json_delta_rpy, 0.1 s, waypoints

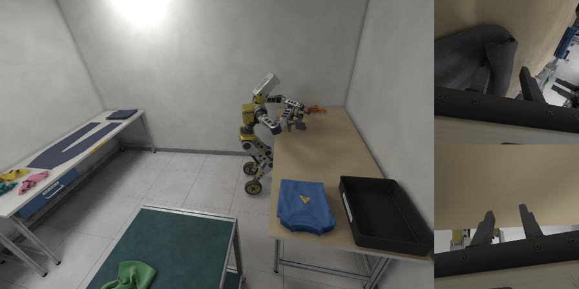R 287 -281 932, 0 0 -100, -4 -100 0, 42. L 468 -33 846, -19 -78 -60, -15 -58 80, 46. Base. Camera -172 -1970 1913, -11 84 -54, 99 5 -13

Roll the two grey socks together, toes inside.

{"right": {"position": {"x": -0.2, "y": 0.3, "z": 0.0}, "rotation": {"roll": 0.1, "pitch": 0.1, "yaw": 0.4}}, "left": {"position": {"x": -0.6, "y": -1.4, "z": 1.3}, "rotation": {"roll": 0.8, "pitch": -0.1, "yaw": -0.2}}, "base": {"forward": -0.1, "left": -0.6, "turn_left": 0.0}}
